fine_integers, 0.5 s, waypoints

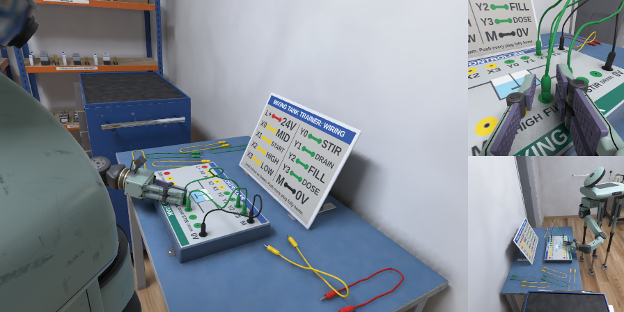R 616 317 80, 56 -81 -15, -82 -57 1, 25. Base. Camera 168 -282 560, 68 60 -43, 68 -73 6
61618,31732,7979,17869,-9264,15234,2483,0,0,0

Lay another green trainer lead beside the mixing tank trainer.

59711,34733,13922,18590,-10493,14835,2486,1,0,0
